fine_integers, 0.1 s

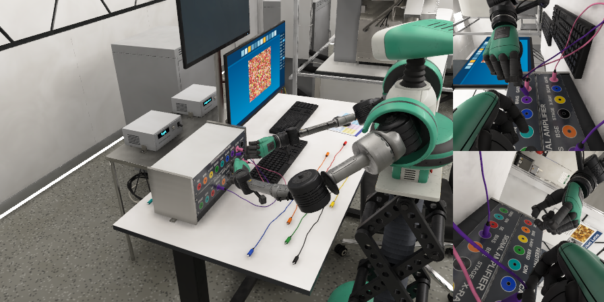R 618 -49 168, 97 14 -20, -13 99 9, 0, tips 17 40 106, 19 54 108, 7 45 65, -10 43 58, -21 41 53. L 605 103 146, 78 -25 -57, 10 95 -29, 9, tips 18 -30 107, 18 -64 108, 6 -43 74, -10 -40 66, -22 -39 59. Base. Camera -37 1357 1031, 41 -78 -48, -90 -43 -6
61816,-4866,16819,-536,17732,1700,0,1742,4022,10627,1889,5352,10769,662,4484,6464,-1030,4251,5794,-2137,4058,5259,60516,10313,14583,-462,21973,-3781,866,1784,-3005,10663,1766,-6396,10765,639,-4346,7390,-1024,-4013,6622,-2168,-3878,5935,0,0,0

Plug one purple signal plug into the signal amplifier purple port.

62254,-4571,16879,-537,17743,1697,0,1763,4358,10430,1929,5035,10579,661,4489,6484,-1038,4257,5783,-2089,4058,5271,60488,10306,14592,-463,21973,-3785,880,1782,-3013,10664,1761,-6428,10737,637,-4357,7413,-1046,-4010,6563,-2094,-3862,5914,-11,-1,0
